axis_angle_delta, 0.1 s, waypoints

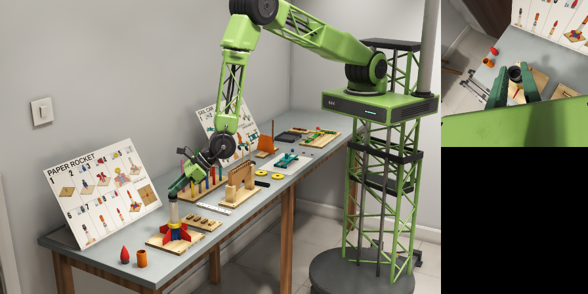R 1002 -10 185, 69 -31 -65, -41 -91 0, 24. Base. Camera 1743 1394 874, -53 -78 -32, -82 57 -3

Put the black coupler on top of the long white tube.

position: 0.0 0.0 -0.3; gripper: 2.0
base: 0.0 0.0 0.0
